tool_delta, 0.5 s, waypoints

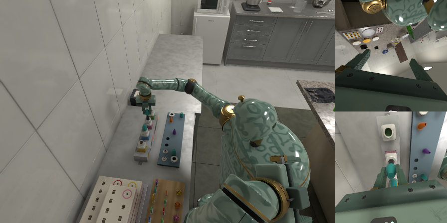R -126 838 869, 0 100 0, 100 0 -1, 26. L 281 410 188, 81 48 34, -4 -54 84, 110. Base. Camera 1846, 0 69 72, 100 0 0

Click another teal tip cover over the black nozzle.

R499500532500500500492 L500500500 B500500500
